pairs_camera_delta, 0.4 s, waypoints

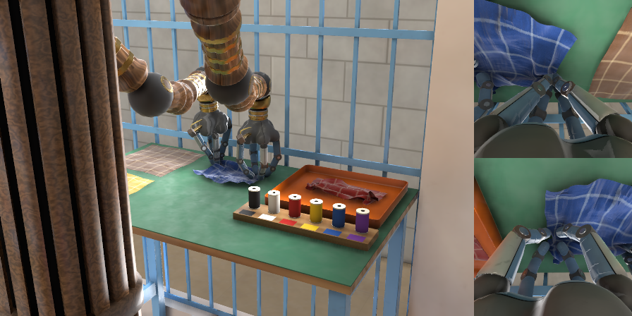R 69 46 1735, 2 94 34, -24 -32 91, 26, tips 0 -20 179, 23 0 179, 0 26 179, -25 0 179. L -72 3 1834, 10 89 44, -96 20 -18, 0, tips 0 7 182, 10 -1 184, -1 -11 184, -10 -1 182. Base. Camera 618, -2 -94 -33

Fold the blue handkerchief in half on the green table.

R: position x=+0 y=+3 z=+0 rotation rx=-0.2 ry=+0.1 rz=-0.3 grip=-17 thumb thumb_x=+0 thumb_y=+10 thumb_z=+0 index index_x=-9 index_y=+0 index_z=+0 middle middle_x=+0 middle_y=-8 middle_z=+0 ring ring_x=+8 ring_y=+0 ring_z=+0 | L: position x=+1 y=+1 z=+1 rotation rx=-0.1 ry=+0.0 rz=+0.0 thumb thumb_x=+0 thumb_y=-33 thumb_z=-22 index index_x=-48 index_y=+1 index_z=-34 middle middle_x=+1 middle_y=+47 middle_z=-34 ring ring_x=+42 ring_y=+1 ring_z=-33 | base forward=+0 left=+0 turn_left=+0.0
